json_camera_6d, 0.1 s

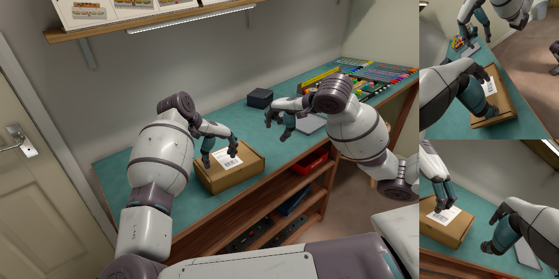R 240 -33 829, -6 70 71, -49 -64 59, 36, tips 21 19 153, 21 97 155, 9 54 93. L 34 66 798, 9 83 55, -84 36 -41, 82, tips 21 -9 153, 30 -109 154, 6 -113 154. Base. Camera 1431, -11 -82 -56
{"right": {"position": [0.240, -0.033, 0.829], "rotation": [-0.868, 0.314, -0.386, -0.494, -0.639, 0.590], "gripper": 0.036, "thumb": [0.021, 0.019, 0.153], "index": [0.021, 0.097, 0.155], "middle": [0.009, 0.054, 0.093]}, "left": {"position": [0.034, 0.066, 0.798], "rotation": [0.541, 0.426, -0.725, -0.837, 0.360, -0.413], "gripper": 0.082, "thumb": [0.021, -0.009, 0.153], "index": [0.030, -0.109, 0.154], "middle": [0.006, -0.113, 0.154]}, "base": [0.000, 0.000, 0.000]}

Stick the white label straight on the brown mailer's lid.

{"right": {"position": [0.239, -0.032, 0.828], "rotation": [-0.868, 0.315, -0.385, -0.494, -0.639, 0.590], "gripper": 0.045, "thumb": [0.021, 0.013, 0.153], "index": [0.021, 0.103, 0.155], "middle": [0.009, 0.054, 0.092]}, "left": {"position": [-0.009, 0.066, 0.771], "rotation": [0.608, 0.388, -0.693, -0.782, 0.442, -0.440], "gripper": 0.080, "thumb": [0.021, -0.008, 0.153], "index": [0.030, -0.109, 0.155], "middle": [0.006, -0.109, 0.154]}, "base": [0.000, 0.000, 0.000]}
